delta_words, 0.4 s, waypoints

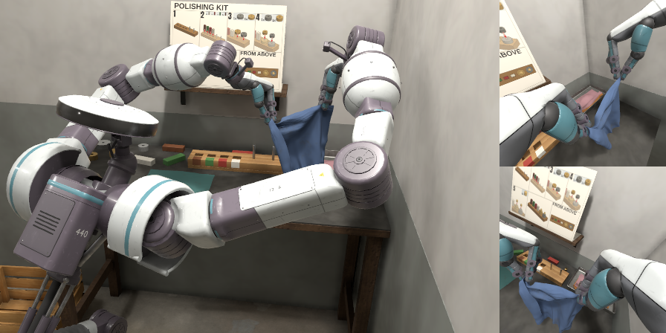R 247 440 1418, -24 97 1, 0 -1 100, 0, tips 19 50 154, 30 61 154, 6 61 155. L 76 500 1434, 33 92 -22, -58 1 -82, 0, tips 20 -52 153, 33 -62 155, 6 -61 153. Base. Camera 1582, 1 43 91, 100 -3 0

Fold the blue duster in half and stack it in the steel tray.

R right 4 down 2 away 4 ccw 4 tipright 1t504523491i499485494m501492496 L right 1 up 6 near 7 tipaway 3 cw 10 tipleft 2t504479492i496516493m500504498
